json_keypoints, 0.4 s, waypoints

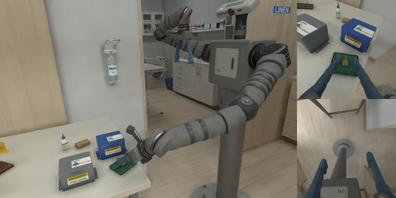R 327 -94 398, 0 0 -100, 11 -99 0, 124. L 771 190 42, 40 -69 -60, -87 -50 0, 31. Camera 878 872 521, -30 -90 -30, -94 33 -5
{"right": {"points": [327.0, -94.1, 517.9, 318.8, -22.2, 398.1, 335.0, -165.3, 397.7]}, "left": {"points": [722.9, 272.7, 114.4, 748.9, 177.3, 41.9, 792.8, 202.6, 42.0]}}

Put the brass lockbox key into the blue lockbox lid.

{"right": {"points": [327.1, -94.0, 517.9, 318.9, -22.3, 398.0, 335.0, -165.4, 397.7]}, "left": {"points": [725.1, 272.0, 93.6, 752.4, 177.4, 21.0, 793.7, 201.1, 21.1]}}
